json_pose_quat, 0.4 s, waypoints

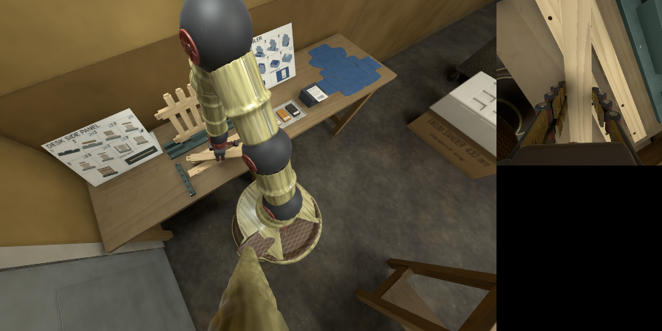R 444 11 123, 21 0 -98, 84 -50 19, 39. Base. Camera 23 155 951, 30 -25 -92, -63 -77 0
{"arm": {"position": [0.444, 0.011, 0.123], "rotation": [0.055, 0.862, 0.495, 0.092], "gripper": 0.039}, "base": [0.000, 0.000, 0.000]}

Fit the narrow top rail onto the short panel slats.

{"arm": {"position": [0.473, 0.025, 0.180], "rotation": [0.056, 0.925, 0.315, 0.204], "gripper": 0.030}}
